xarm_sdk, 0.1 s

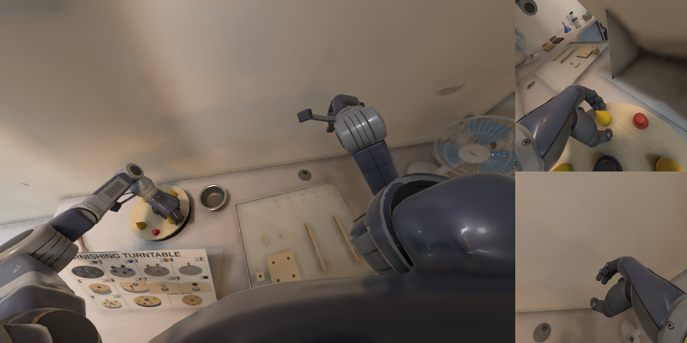R 433 -366 422, 35 -24 -91, 74 -52 42, 36, tips 15 21 124, 23 72 125, 7 72 125, -10 40 66, -22 39 59. L 417 255 78, -19 11 -98, 59 81 -2, 43, tips 15 -17 124, 23 -74 126, 6 -75 125, -10 -41 61, -22 -40 55. Base. Head -17 57. Camera 100 -21 786, 52 -16 -84, -30 -95 0
right.set_servo_cartesian([432.5, -365.7, 422.2, 155.0, 0.1, 55.2])
right.set_gripper_position(316)
right.move_thumb(15.1, 21.4, 124.1)
right.move_index(23.4, 71.9, 125.3)
right.move_middle(6.5, 72.3, 125.3)
right.move_ring(-9.9, 40.2, 65.8)
right.move_little(-21.5, 39.0, 59.2)
left.set_servo_cartesian([417.0, 254.5, 77.6, -178.8, -12.7, 143.6])
left.set_gripper_position(381)
left.move_thumb(14.6, -16.6, 124.3)
left.move_index(23.4, -74.1, 125.6)
left.move_middle(6.3, -75.2, 124.6)
left.move_ring(-10.0, -40.9, 61.0)
left.move_little(-22.0, -39.7, 55.1)
base.move(0.0, 0.0, 0.0)
head.move(-17.5, 57.1)

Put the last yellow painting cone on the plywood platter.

right.set_servo_cartesian([432.6, -365.6, 422.2, 155.0, 0.1, 55.2])
right.move_thumb(14.7, 20.9, 124.2)
right.move_middle(7.3, 72.3, 125.2)
right.move_ring(-9.9, 40.3, 65.1)
right.move_little(-21.3, 38.9, 59.2)
left.set_servo_cartesian([417.1, 254.7, 77.5, -178.9, -12.7, 143.6])
left.set_gripper_position(384)
left.move_thumb(14.6, -19.1, 124.3)
left.move_index(23.2, -73.9, 125.6)
left.move_middle(6.3, -78.8, 125.4)
left.move_ring(-10.0, -41.1, 64.0)
left.move_little(-21.0, -39.4, 57.8)
